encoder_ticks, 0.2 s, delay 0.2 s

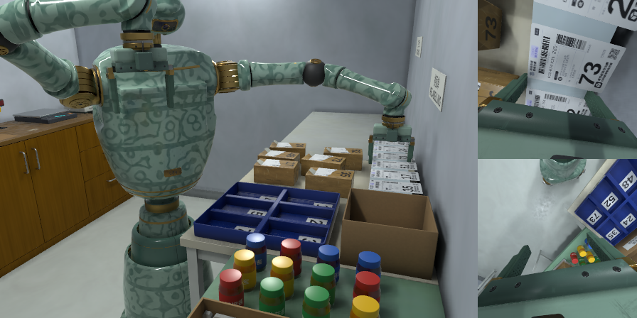R joints 133 36 -96 104 -101 119 -152, 434 -143 352, 0 0 -100, 0 100 0, 110. L joints 108 68 -119 54 131 -89 140, 486 628 98, 0 1 -100, 77 64 1, 105. Torso joints 289. Base. Camera 1251 -357 475, -84 46 -30, 49 87 -2
3559,2456,954,3236,902,3401,324,110,3279,2816,689,2668,3538,1041,3638,105,289,0,0,2048

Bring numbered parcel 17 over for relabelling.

3559,2461,955,3241,902,3400,326,110,3296,2836,686,2708,3524,1032,3663,88,290,0,0,2048
